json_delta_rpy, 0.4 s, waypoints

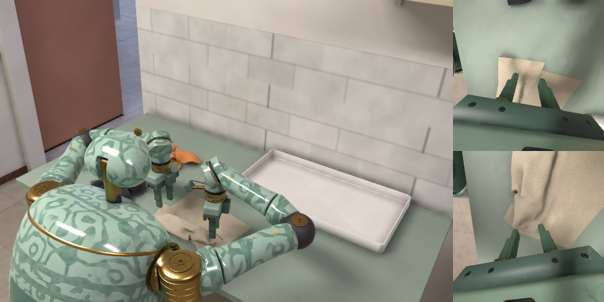R 463 -109 53, -1 1 -100, 91 41 -1, 39. L 485 111 55, 0 -5 -100, 100 0 0, 41. Base. Camera -439 -750 972, 72 48 -50, 57 -82 2

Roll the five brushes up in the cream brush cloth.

{"right": {"position": {"x": 15.8, "y": -3.5, "z": -7.1}, "rotation": {"roll": -0.6, "pitch": -0.1, "yaw": -23.6}, "grip": 0.33}, "left": {"position": {"x": 15.2, "y": 19.3, "z": -6.2}, "rotation": {"roll": 3.3, "pitch": -0.1, "yaw": -0.1}, "grip": 0.34}, "base": {"forward": -0.2, "left": 0.0, "turn_left": 0.0}}
